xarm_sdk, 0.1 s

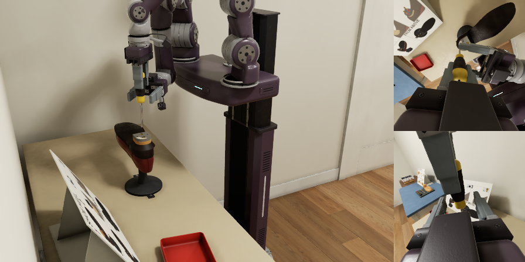R 385 91 365, 75 66 -6, 66 -75 0, 67. L 384 97 413, 1 0 -100, -76 -65 -1, 29. Base. Camera 897 1264 795, -48 -78 -40, -85 53 -1
right.set_servo_cartesian([385.5, 91.1, 364.8, 177.6, -86.5, 43.4])
right.set_gripper_position(604)
left.set_servo_cartesian([383.7, 96.8, 413.3, -179.5, -0.6, -49.3])
left.set_gripper_position(259)
base.move(0.0, 0.0, 0.0)

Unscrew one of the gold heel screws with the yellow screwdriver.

right.set_servo_cartesian([384.2, 90.1, 362.6, 180.2, -85.4, 40.9])
right.set_gripper_position(628)
left.set_servo_cartesian([383.9, 96.9, 413.6, -179.5, -0.6, -49.4])
left.set_gripper_position(0)
base.move(0.1, 0.1, 0.0)
